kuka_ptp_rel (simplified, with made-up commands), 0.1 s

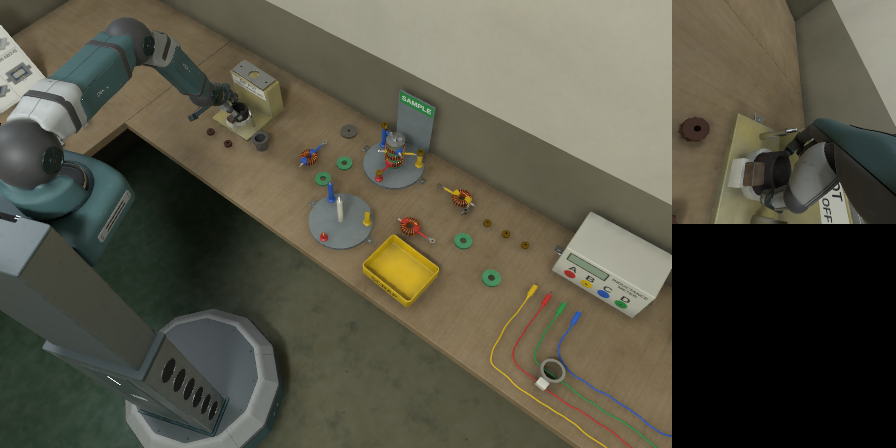R joints -1 90 67 -20 -36, 707 0 54, 20 -36 -91, 87 48 0, 31, tips 15 14 124, 15 77 125, 6 44 67. Torso joints 937. Base. Camera -320 -703 1279, 49 19 -85, 29 -95 -5

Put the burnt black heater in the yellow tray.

PTP_REL {A1 0.00, A2 -0.43, A3 0.48, A4 -0.06, A5 0.00}
GRIP(16.2)
SET_middle({middle_x 0.0, middle_y 0.0, middle_z -1.0})
